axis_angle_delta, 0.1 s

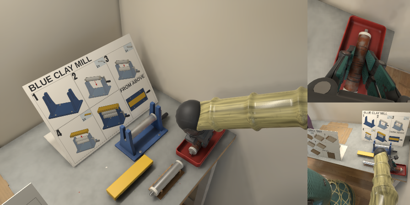R 772 -147 33, 38 -30 -88, -62 -78 0, 27. Base. Camera 244 31 710, 72 -1 -69, -2 -100 0

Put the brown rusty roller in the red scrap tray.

position: 0.0 0.0 0.0; gripper: 4.2
base: 0.0 0.0 0.0
